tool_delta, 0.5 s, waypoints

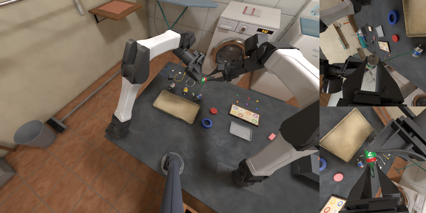R 241 411 435, -49 77 41, -29 -58 76, 19. L 193 430 434, 74 40 -54, 0 81 59, 27. Camera 632, 0 84 55, 100 0 0

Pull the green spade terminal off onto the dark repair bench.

R500499501500500500481 L500500500500500500490
